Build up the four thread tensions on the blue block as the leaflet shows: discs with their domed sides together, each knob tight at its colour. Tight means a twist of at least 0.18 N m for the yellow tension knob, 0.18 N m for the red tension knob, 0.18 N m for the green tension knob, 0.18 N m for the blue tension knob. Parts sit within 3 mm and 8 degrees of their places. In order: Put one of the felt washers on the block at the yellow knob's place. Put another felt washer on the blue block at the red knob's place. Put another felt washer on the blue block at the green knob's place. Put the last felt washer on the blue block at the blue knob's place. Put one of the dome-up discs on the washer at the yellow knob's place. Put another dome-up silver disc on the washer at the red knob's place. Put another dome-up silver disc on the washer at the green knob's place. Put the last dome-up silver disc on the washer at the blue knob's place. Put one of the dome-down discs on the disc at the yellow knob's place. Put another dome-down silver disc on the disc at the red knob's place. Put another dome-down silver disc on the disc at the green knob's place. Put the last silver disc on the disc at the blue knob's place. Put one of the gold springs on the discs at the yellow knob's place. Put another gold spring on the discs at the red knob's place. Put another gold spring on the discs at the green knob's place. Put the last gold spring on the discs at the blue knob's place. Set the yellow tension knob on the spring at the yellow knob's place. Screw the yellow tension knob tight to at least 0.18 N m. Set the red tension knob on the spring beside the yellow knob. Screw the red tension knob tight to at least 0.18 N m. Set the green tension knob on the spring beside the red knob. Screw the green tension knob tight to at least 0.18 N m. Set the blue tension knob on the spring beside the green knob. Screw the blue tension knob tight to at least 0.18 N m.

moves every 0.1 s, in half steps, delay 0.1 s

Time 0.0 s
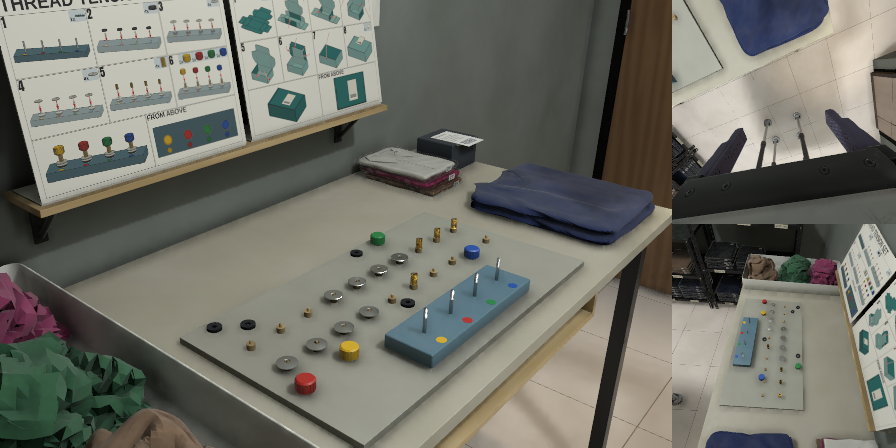C523 R674571553501600499576500565110e759534530

hold
B501501500
B502504500
B504509500
B507513500
B509517500
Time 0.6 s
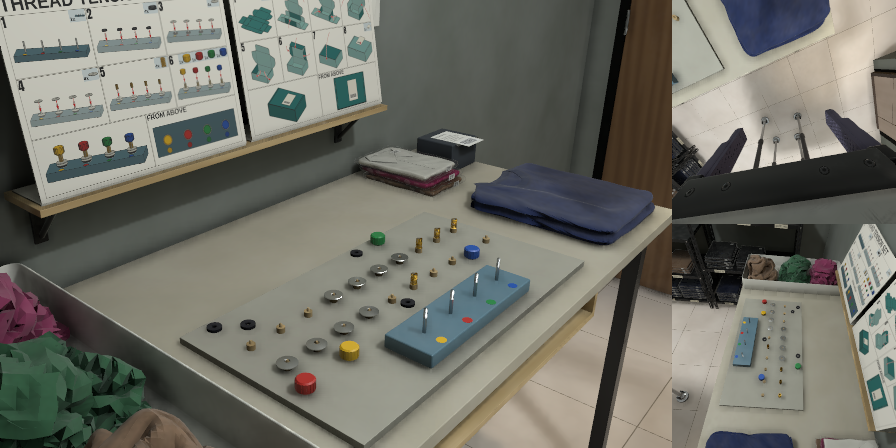C523 R672571552500600499576500565110e755534529

B511521500
B513525500
B515528500
B516531500
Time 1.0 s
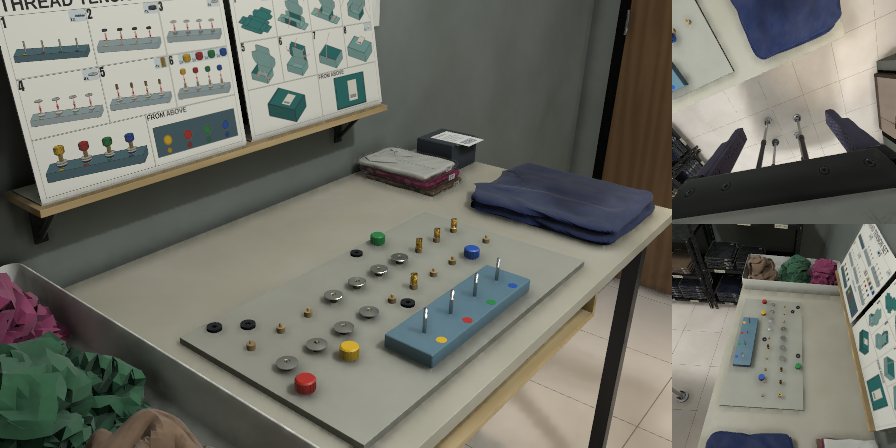C523 R661571550500600499576500565110e744534526

B517534500
B519537500
B521539500
B521541499
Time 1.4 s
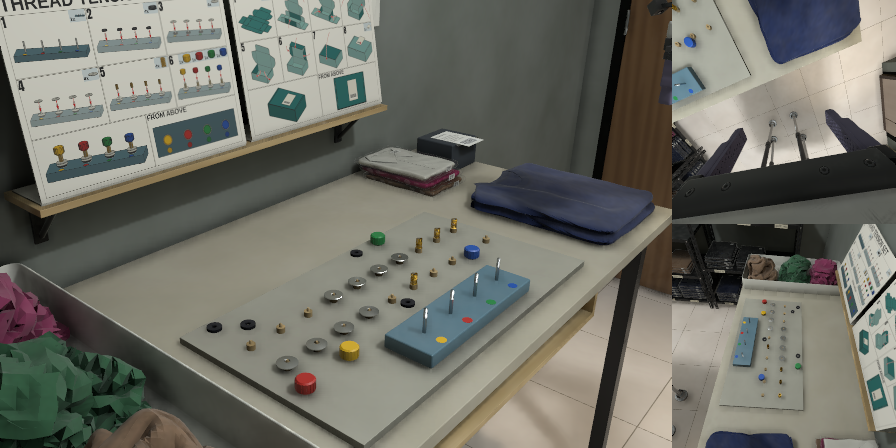C523 R647571547500600499576500565110e731534523

B522542499
B522543500
B523544500
B523544500
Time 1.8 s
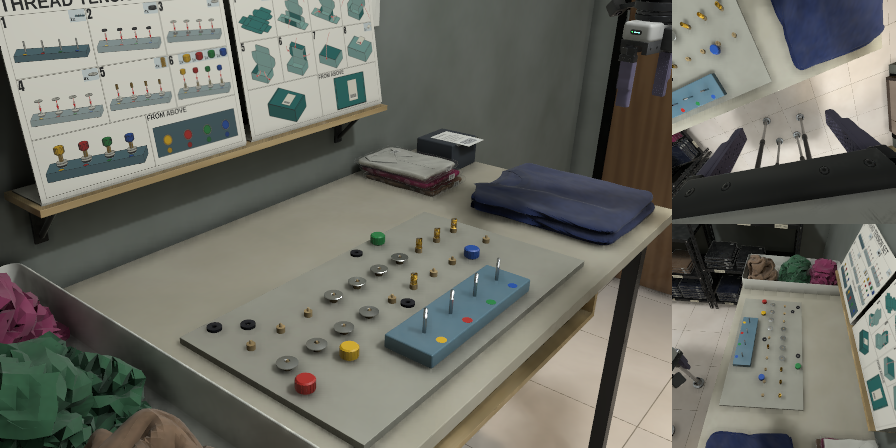C523 R627571542500600499576500565110e712534519

B523544500
B522543500
B522542500
B521541500
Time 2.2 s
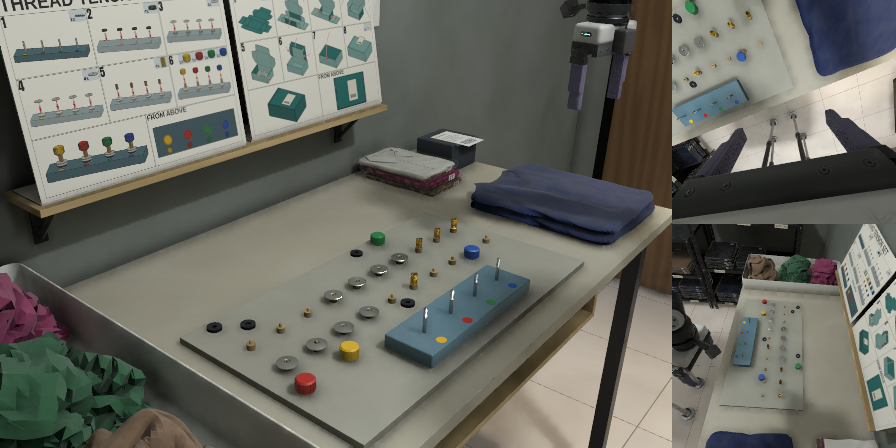C523 R603571537501600499576500565110e686534513

B520539500
B519536500
B518534500
B517531500
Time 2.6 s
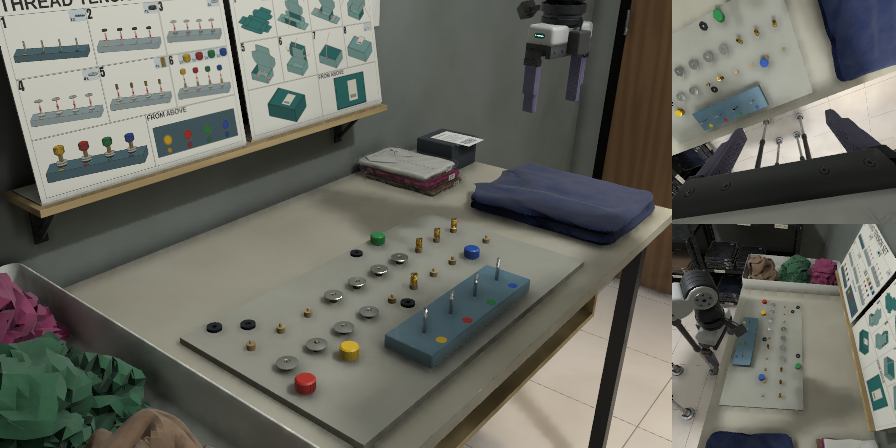C523 R587571533501600499576500565110e672534509

B515528499
B513525500
B510521500
B508517500
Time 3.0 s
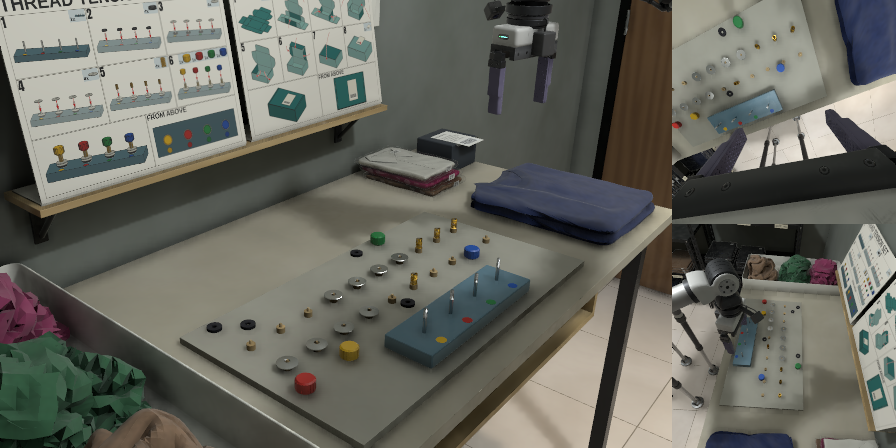C523 R573571530501600499576500565110e658534506

B507512500
B505508500
B502504500
hold
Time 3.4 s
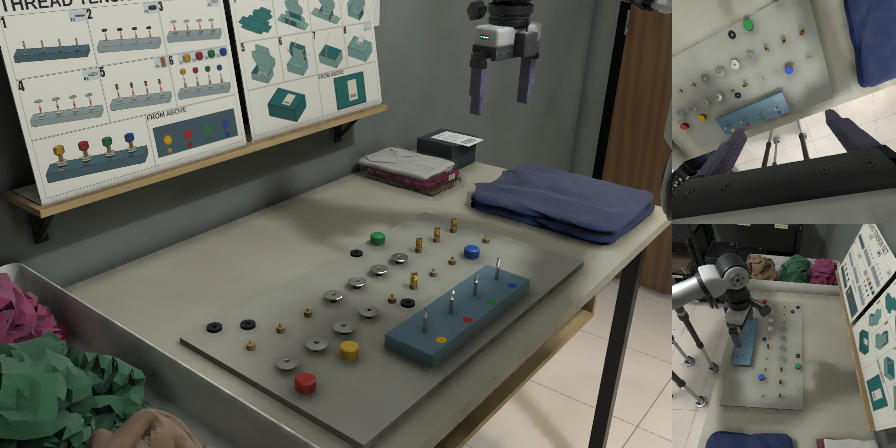C523 R567572529501600499576500565110e651534505

hold
hold
hold
hold
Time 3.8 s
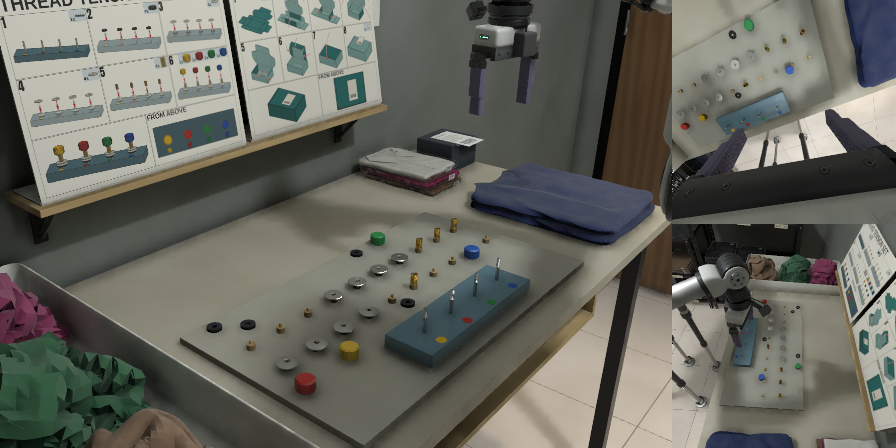C523 R567571528501600499576500565110e652534505

hold
R498502499500500500460
R487508495500500500460
R472518488502498501460
R449532478502496501500
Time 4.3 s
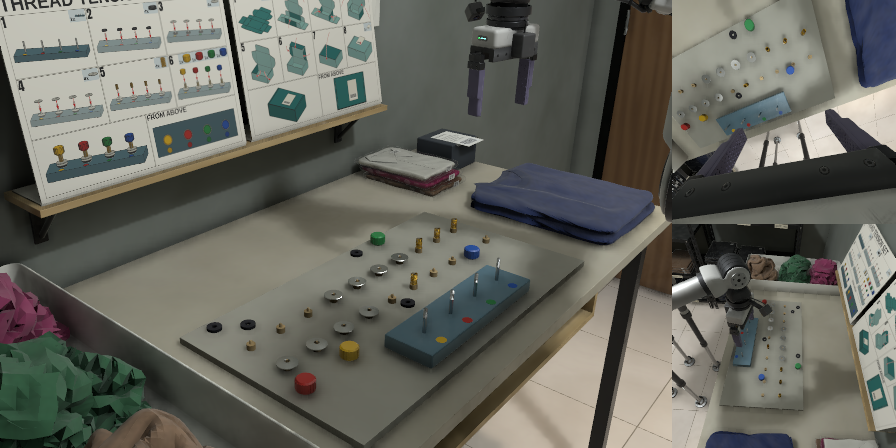C523 R565573528500600499576500565110e650534506

R431544468500496500500
R420552463500496500500
R417554461499494502500
R416552463499494502500
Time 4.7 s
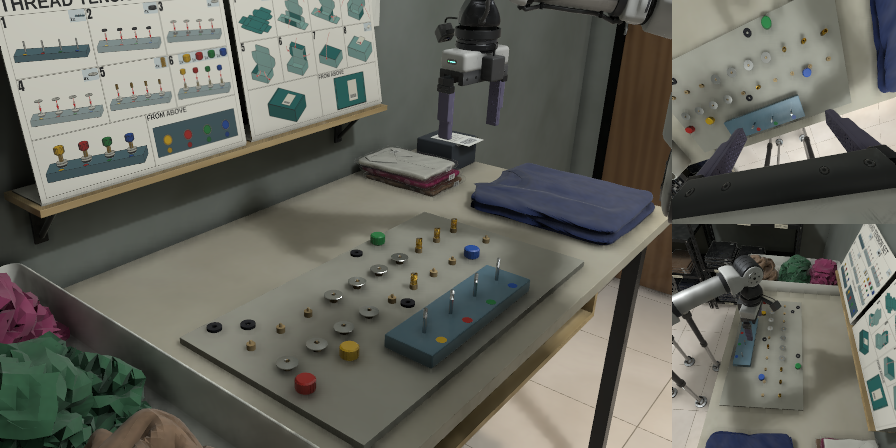C523 R552581522501600500574499567110e641535511

R416552463501496503460
R417554461502496501460
R418554462500494500464e418510518
R417552464
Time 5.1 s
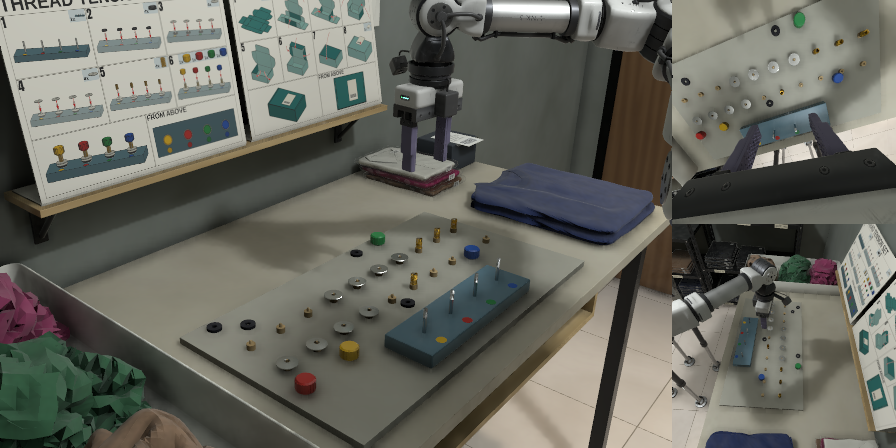C523 R532594512501600500571499570053e620539518

R417552464499496502500
R417554461499494502500
R417554461
R416552463501496503500
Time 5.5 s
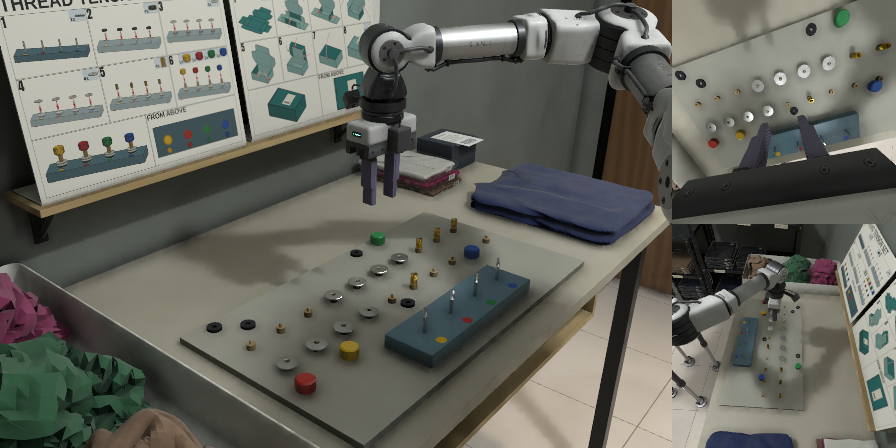C523 R514606504501600500568500573038e600544520

R417552464502496501500
R418554462500494500500
R418554462499494502500
R417556464499496502500
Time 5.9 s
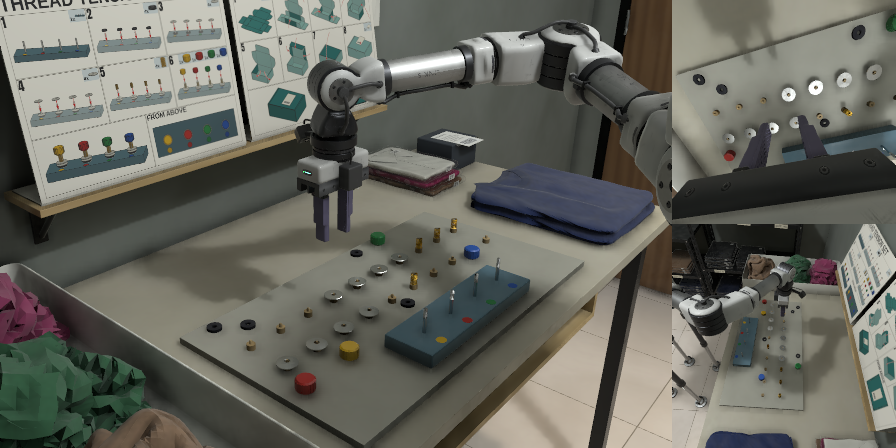C523 R496618496501600500566500575038e581551518

R417554464499496502500
R418554462502496501500
R422554464502496501500
R433548469499494502500
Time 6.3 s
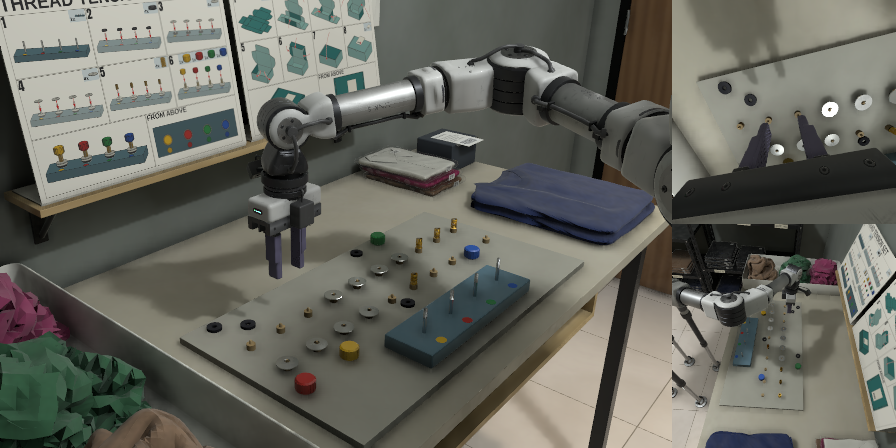C523 R480628488501600500564500577038e567557513

R445540476
R464528483502498501500
R478518491502498501500
R490508497
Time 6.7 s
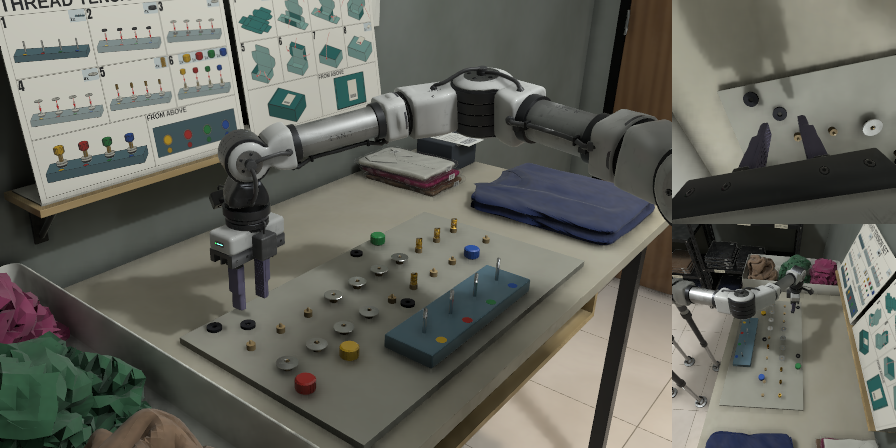C523 R468637483501600500561500579038e555563506

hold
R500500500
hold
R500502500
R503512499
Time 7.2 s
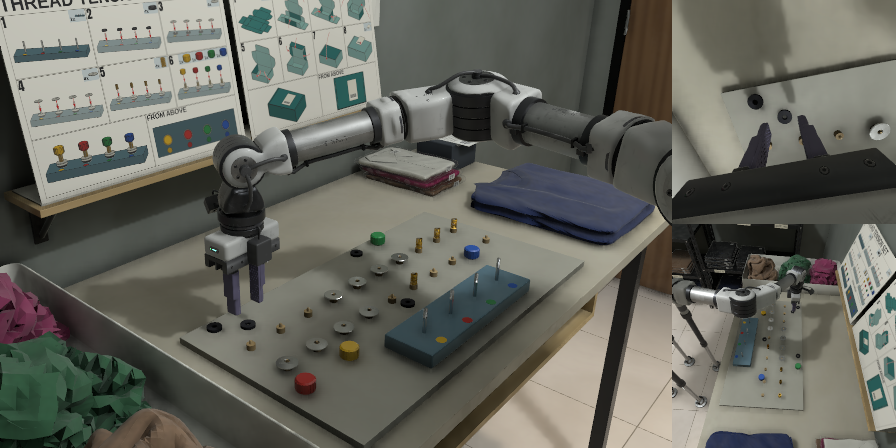C523 R467639482500600500561500579038e553564505

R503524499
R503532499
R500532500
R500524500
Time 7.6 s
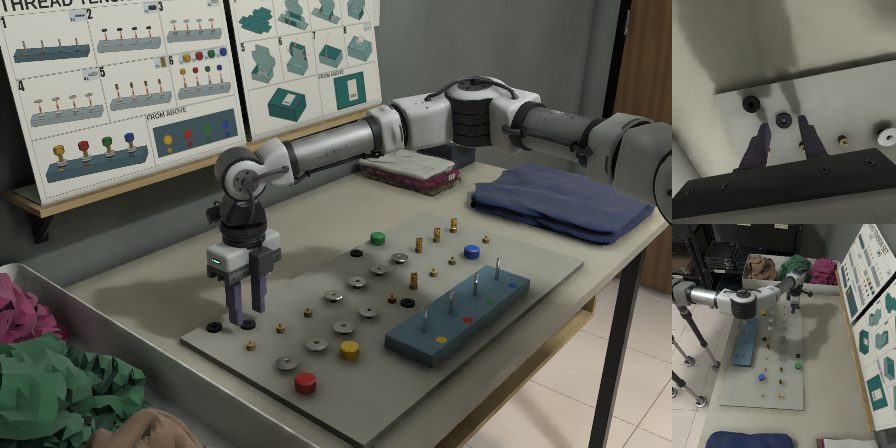C523 R467644482500600500561500579038e553566505

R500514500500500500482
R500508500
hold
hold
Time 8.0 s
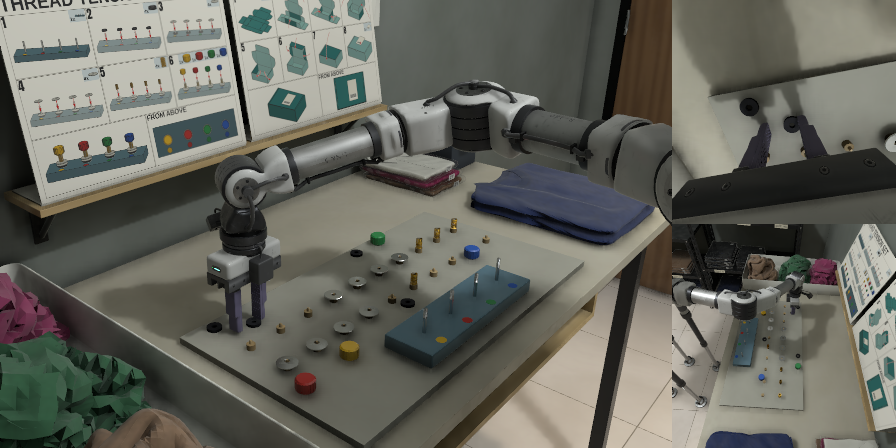C523 R467646482500600500561500579038e553568505

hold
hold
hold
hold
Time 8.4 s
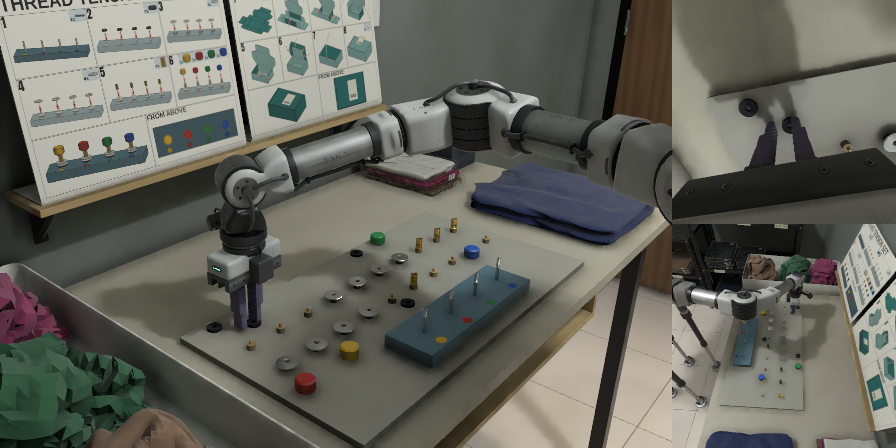C523 R467646482500600501561499579021e553568505

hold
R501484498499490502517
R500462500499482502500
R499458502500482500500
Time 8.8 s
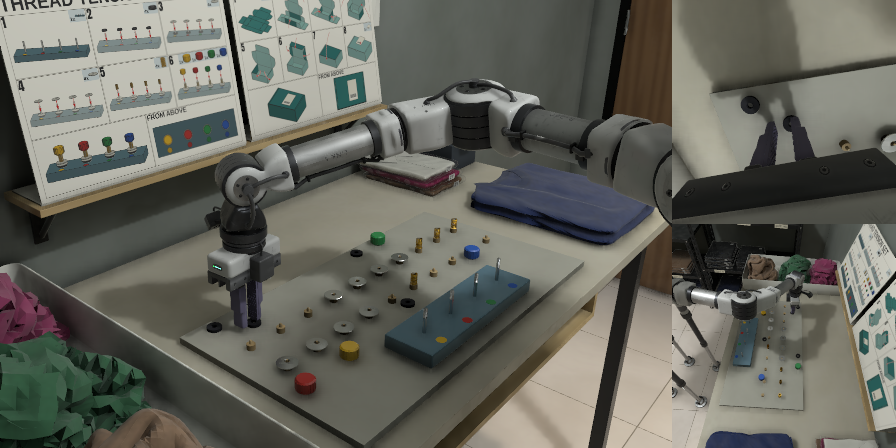C523 R467644482500600500557500582020e553567505

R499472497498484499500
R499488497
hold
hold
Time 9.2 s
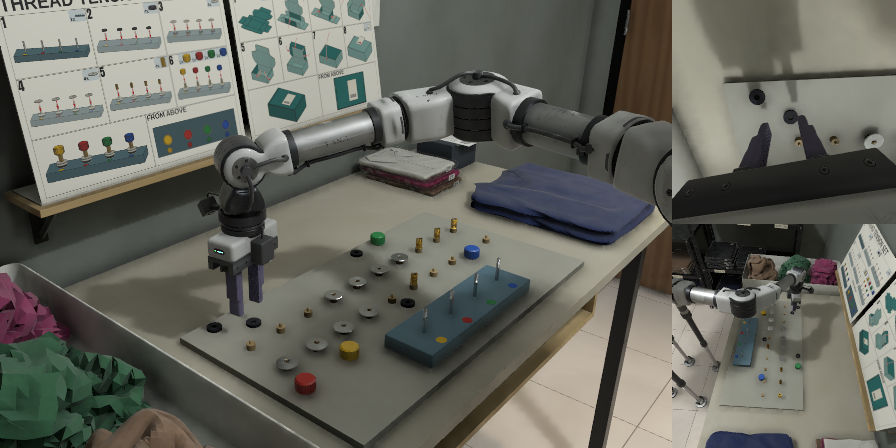C523 R467639482500600500549500587038e554564505

hold
R500500500
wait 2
R508516506
R515534510
R513540509
R504532505502500501483
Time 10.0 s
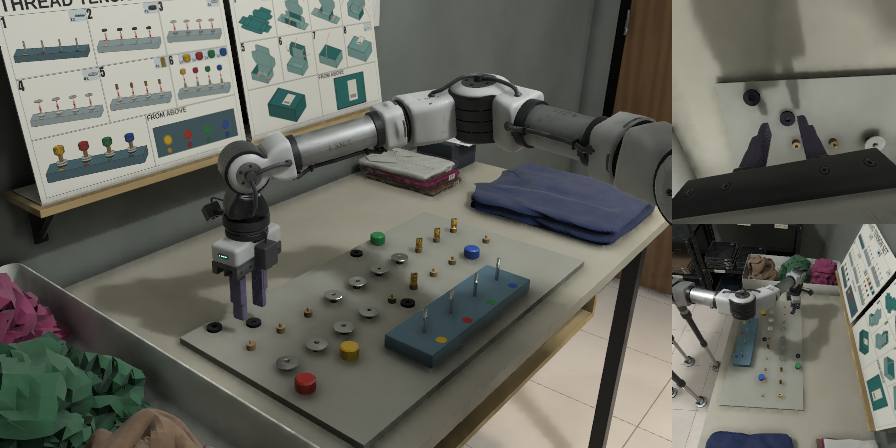C523 R469643483500600500549500587038e555567507

R499520502
R500508500
hold
R500500500500500500496
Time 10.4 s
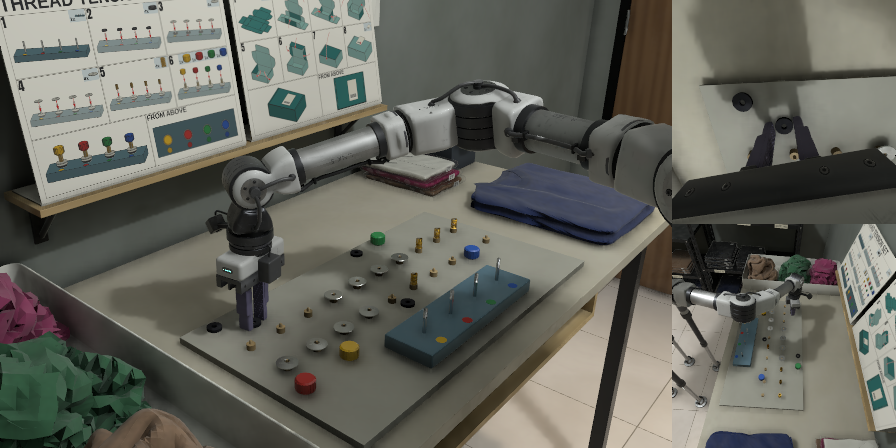C523 R469647484500600500549500587023e555568506

hold
hold
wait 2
R507488499500498500500
R517474498500496500500
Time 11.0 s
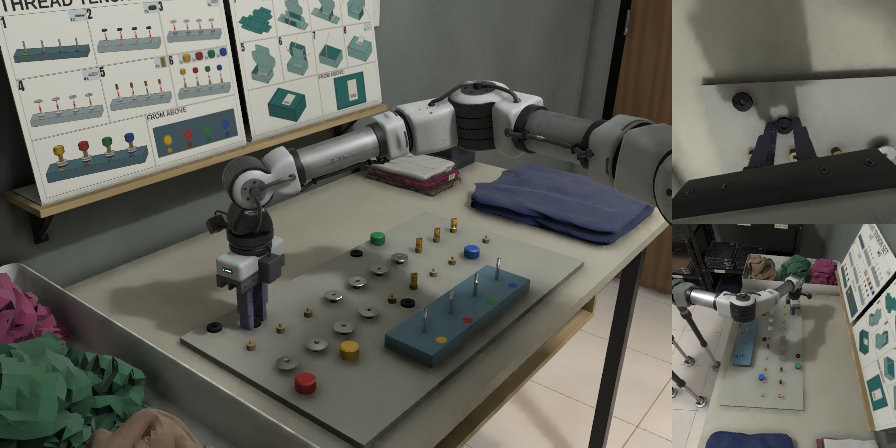C523 R470647483500600500549500587023e555568506

R546462490500496500500
R573460482498494499500
R591460478498494499500
R598464477498494499500
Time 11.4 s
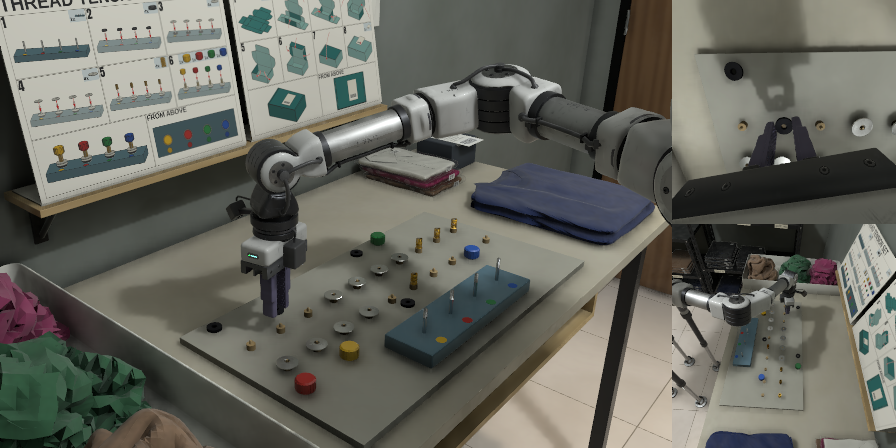C523 R484638480499600500545500589023e567561513

R602470477501494498500
R603472475501494498500
R604474473498494499500
R603476475498494499500
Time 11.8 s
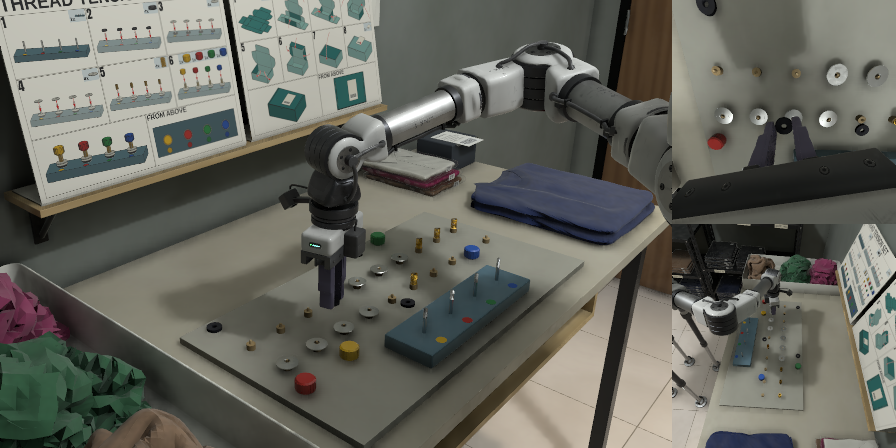C523 R506631475499600500541500591023e584554519

R603478475499494497500
R601482476499494497500
R590490479499494497500
R575496483500494500500
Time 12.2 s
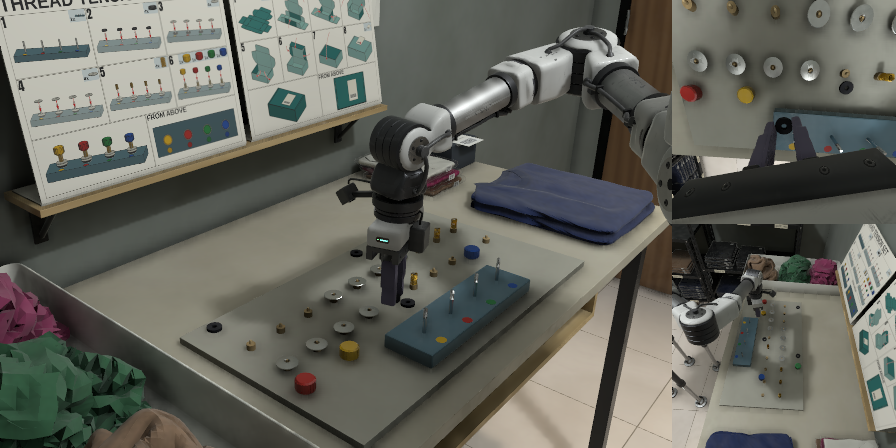C523 R525628471500600500538500593023e596550521

R551502488500494500500
R529508492
R511508497
hold
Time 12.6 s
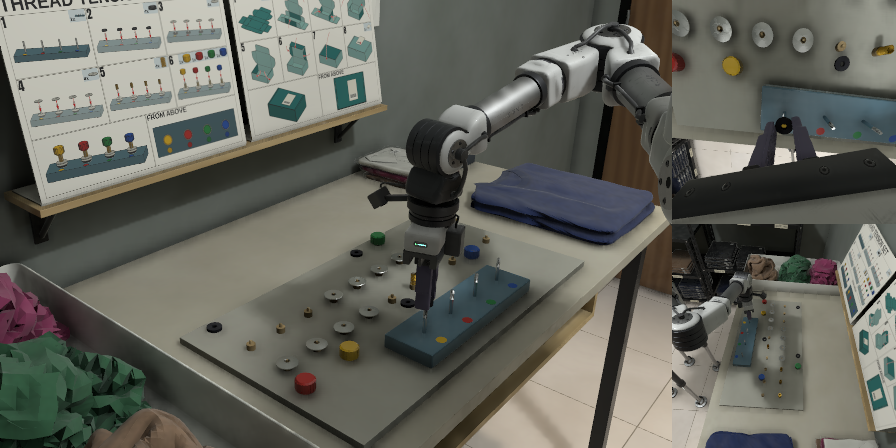C523 R534628469500600500535500594023e605549521

R500500500
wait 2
R500504500
R500508500
R500514500
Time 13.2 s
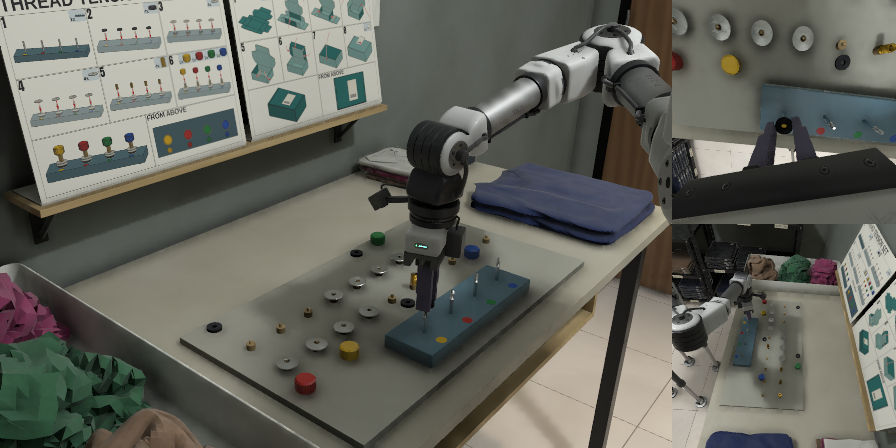C523 R534629469500600500535500594023e605550522

R499518502
R499532502
R500542500
R500540500
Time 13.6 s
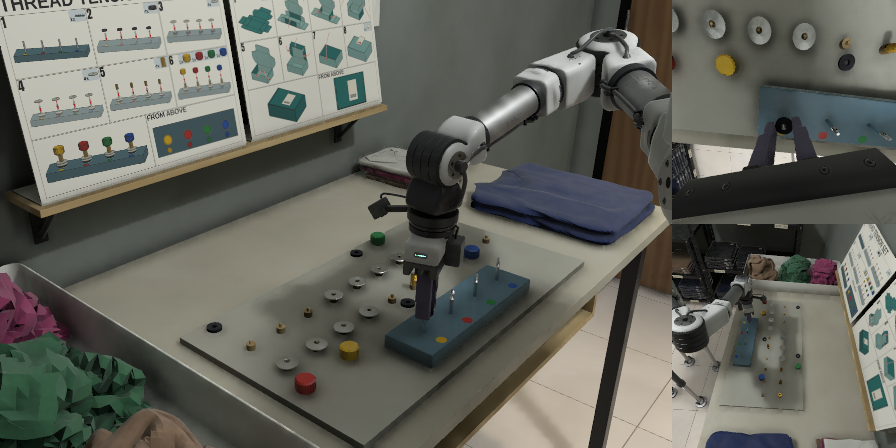C523 R534634469500600500535500594023e604553522

R500530500500500500510
R500518500
R500508500
hold
